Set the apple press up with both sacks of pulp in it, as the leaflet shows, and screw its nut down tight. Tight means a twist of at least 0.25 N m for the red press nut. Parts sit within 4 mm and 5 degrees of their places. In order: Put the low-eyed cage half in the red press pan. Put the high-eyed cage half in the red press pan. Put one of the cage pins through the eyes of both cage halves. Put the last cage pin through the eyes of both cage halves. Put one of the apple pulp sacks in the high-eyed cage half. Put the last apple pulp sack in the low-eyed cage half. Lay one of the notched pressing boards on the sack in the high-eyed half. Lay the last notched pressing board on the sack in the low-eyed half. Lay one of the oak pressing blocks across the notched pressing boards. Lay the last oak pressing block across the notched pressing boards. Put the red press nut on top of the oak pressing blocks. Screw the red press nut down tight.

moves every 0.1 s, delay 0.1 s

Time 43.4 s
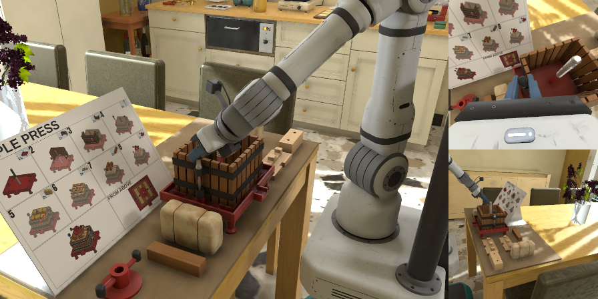C528 R484614451448571547567501574020e587525459

hold
R500497500
R500490500
R499484498499499499500
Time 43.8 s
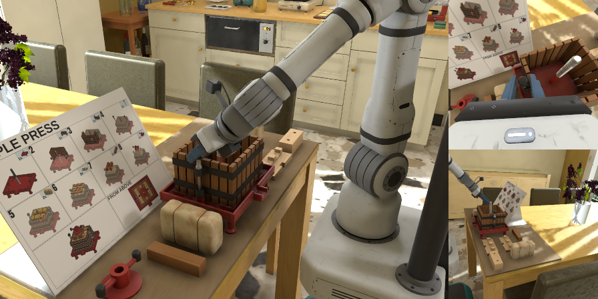C528 R484613451448571547567501574029e587525459

R497481495497498497500
R494483490494497493500
R491488483491495488500
R488494478488494485500
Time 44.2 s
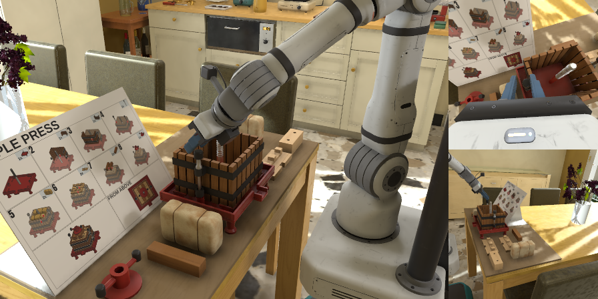C528 R482606449451576542565501576029e589525460

R487499476487493483500
R489504476487492482540
R491511477487491481540
R493517481488492481540
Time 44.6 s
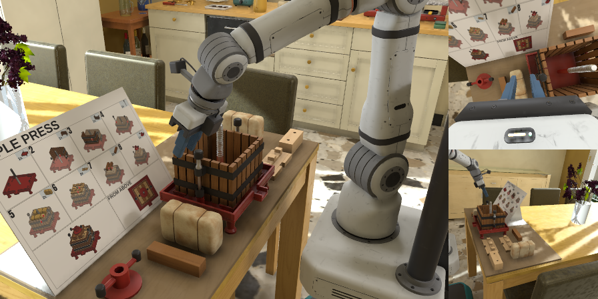C528 R477606439468592522558500582029e580526457

R496523486489492481540
R500525491490493483533
R501523495493495488500
R501517498496497492500
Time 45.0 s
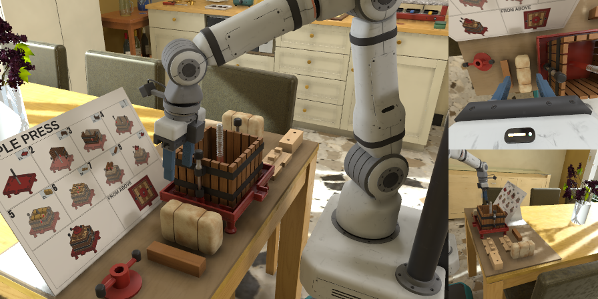C528 R476613433490599506549500587054e565528453

R501509499
hold
hold
hold
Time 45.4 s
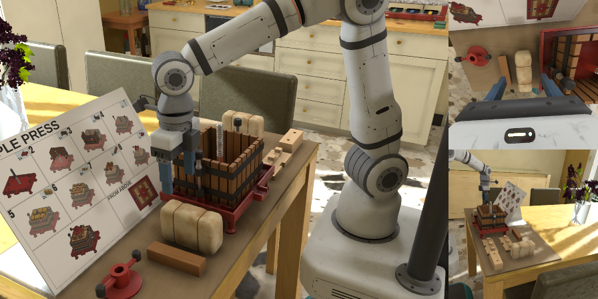C528 R476619432500600500545500589074e561529453

R500509501
R500519501
R499527501500501500500
R499530501
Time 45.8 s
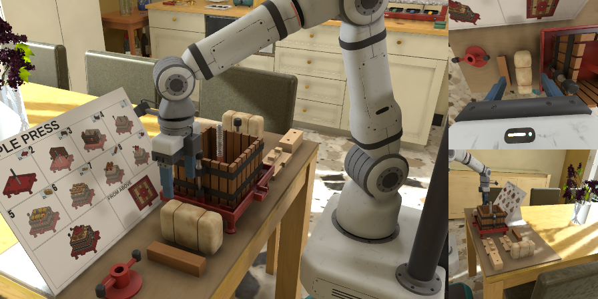C528 R476623432500600500545500589074e560530452

R500528501
R501522500
R501516500
R500512500
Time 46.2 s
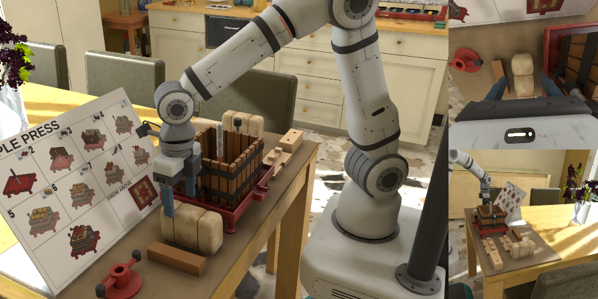C528 R476634432500600500546500589074e555531451

R500507500
hold
hold
hold
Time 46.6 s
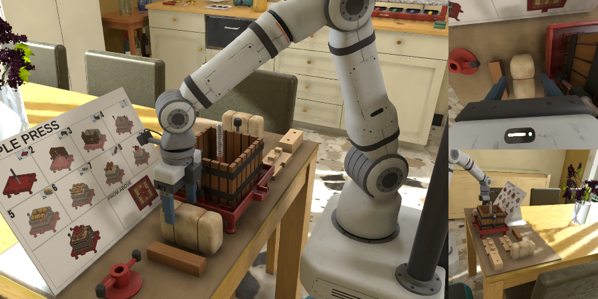C528 R476638432500600500546500589074e554532451

R500500500500500500464
hold
hold
hold
hold
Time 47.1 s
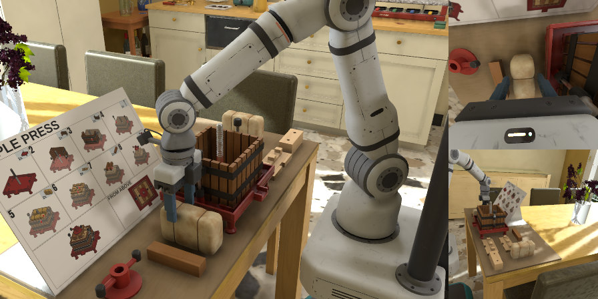C528 R476638432500600500546500589055e554532451

hold
R500498500
R500490500500501500500
R500479500500504500500
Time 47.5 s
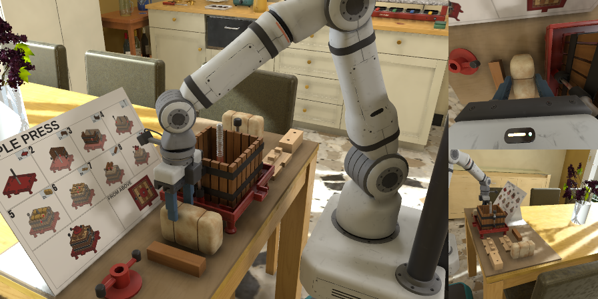C528 R476638432500600500546500589051e554532451

R500463500499509500500
R500451500499514500500
R500444500500519500500
R500442500500522500500
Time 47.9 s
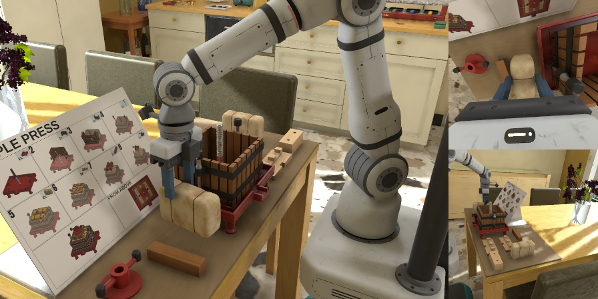C528 R476622432500600500560500580051e559530453

R500442500500524500500
R501443501500526500500
R505446505499527500500
R510450511499527500500
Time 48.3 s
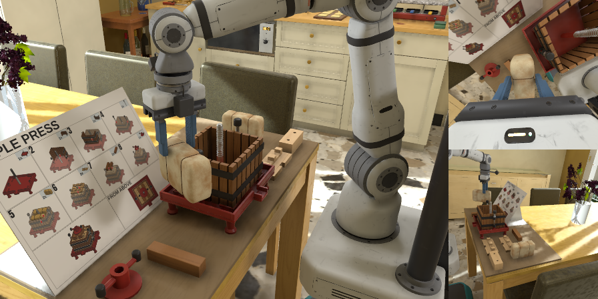C528 R476600432500600500582500558051e565528454

R518458521500527500500
R525468530500527500500
R531479536500527500500
R534488540500527500500
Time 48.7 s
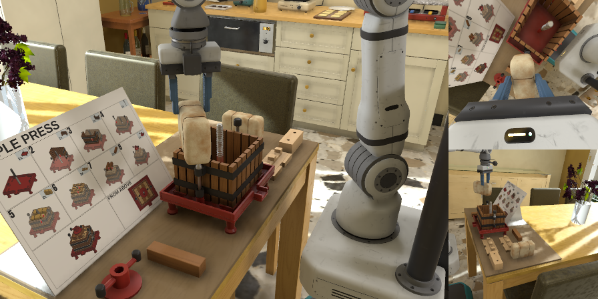C528 R485582443500600500599500515051e575526457

R535493541500526500500
R536495542499525500500
R535501541499524500500
R532510537500521499500
